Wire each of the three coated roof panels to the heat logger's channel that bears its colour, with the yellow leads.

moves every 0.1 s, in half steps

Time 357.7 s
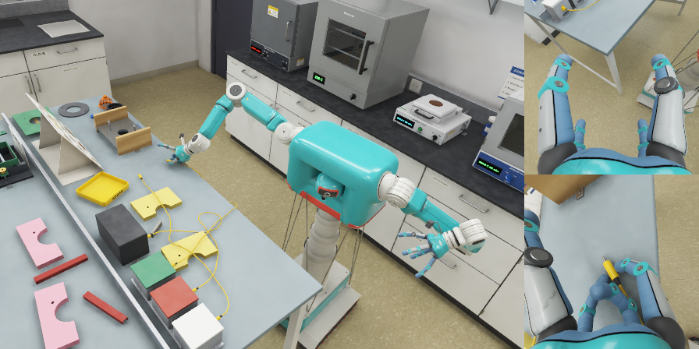C538 R413799650429568518566573483067t500402605i515500623m500483579r486500623e491723686 L650756478421562503471460587126t500573623i573500623m500427623r427500623e722774517

hold
R501502502i501500501
hold
R501498502i502500501
hold
R500496500i503500501
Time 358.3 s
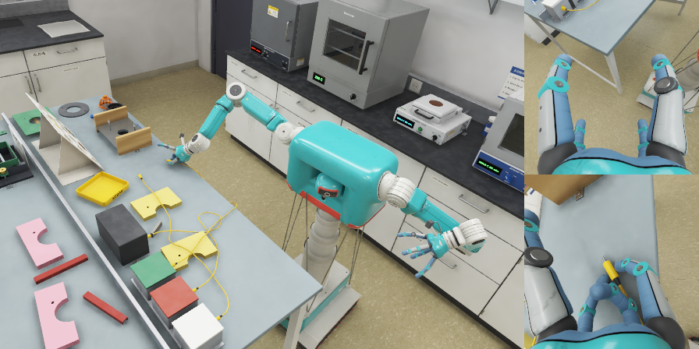C538 R413799650429568519566573482067t500402605i516500624m500483579r485500623e491723686 L649756478421562503471460587126t500573623i573500623m500427623r427500623e722774517

Ri502500500
hold
Ri499500499
hold
hold
Ri499500500
hold
R501500502
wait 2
R500498500
Ri498500500r501500500
Rr502500500
Ri498500500
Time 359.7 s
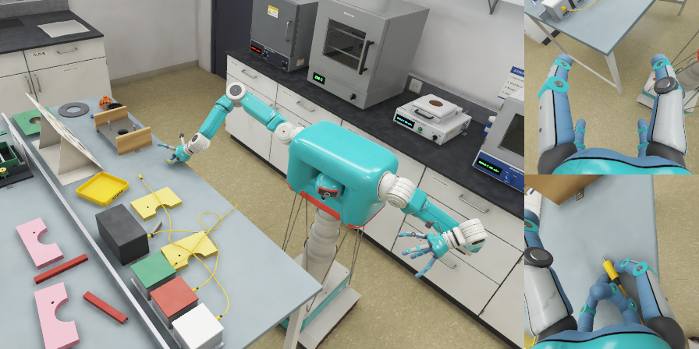C538 R413799650429568519566573482067t500402605i514500623m500483579r486500623e491723686 L649756478421562503471460587126t500573623i573500623m500427623r427500623e722774517

Ri498500500r502500500
Ri498500500r502500500
Ri498500500r502500500
Ri498500500r502500500
Ri498500500r502500500
Ri498500500r502500500
Ri498500500r502500500
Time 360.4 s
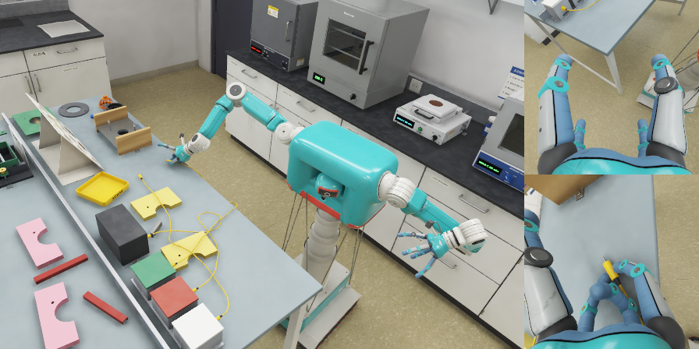C538 R413799650429568519566573482067t500402605i512500624m500483579r488500623e491723686 L649756478421562503471460587126t500573623i573500623m500427623r427500623e722774517

Rr502500500
Ri498500500
Rr502500500
Ri497500500
Ri497500499r503500500
R500496500i496500498r503500499
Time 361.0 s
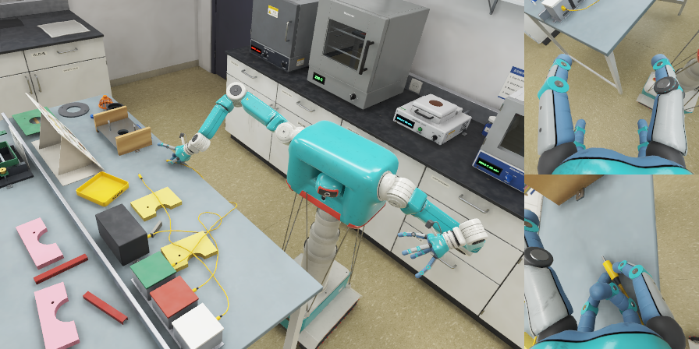C538 R414799650429568519566573482067t500402605i511500625m500483579r489500625e491723686 L650756478421562503471460587126t500573623i573500623m500427623r427500623e722774517

R500492500i495500498r504500499
R497488500r504500498
R496484495500498500500i495500498
R494486482500494500500
R491492469500486500500
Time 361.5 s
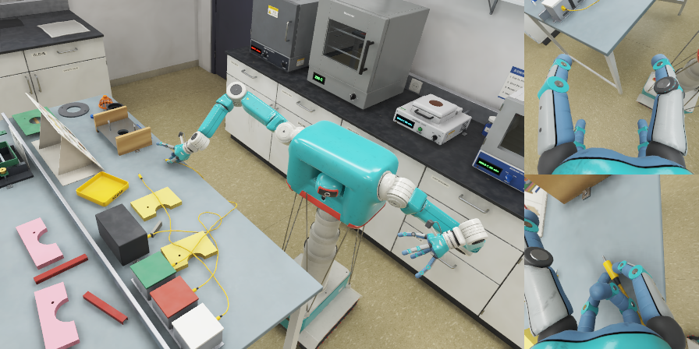C538 R412797648429568517567573485067t500402605i510500624m500483579r489500625e491722686 L649756478421562503471460587126t500573623i573500623m500427623r427500623e722774517

R491496456500478500500
R492494451500472500500
R495494451499468498500
R498496458499468498500
R499496476500480500500
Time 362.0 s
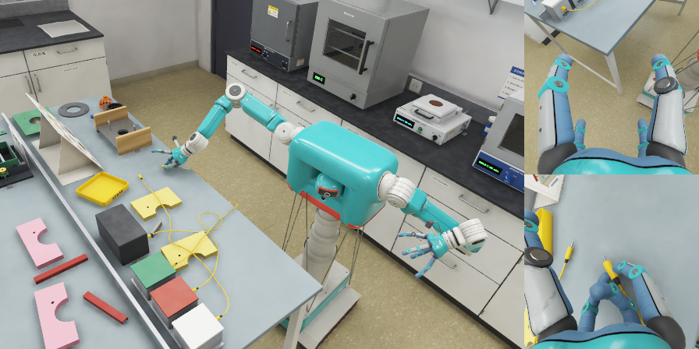C538 R411796635427569498569573502067t500402605i510500624m500483579r489500625e490723685 L649756478421562503471460587126t500573623i573500623m500427623r427500623e722774517

hold
hold
R500498500
R500498497500498500500
R499498483499486498500
R497498467499474498500
